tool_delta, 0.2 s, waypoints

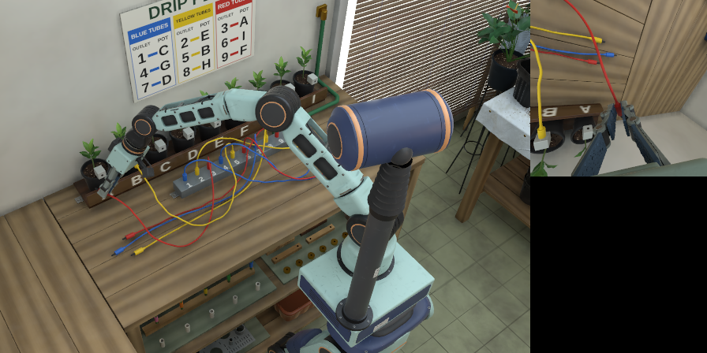R -399 1293 1130, -50 86 -8, -39 -30 -87, 13. Base. Camera 1486, 3 73 68, 100 -4 0

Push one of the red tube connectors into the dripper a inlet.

R487463499502496518487 B500500500
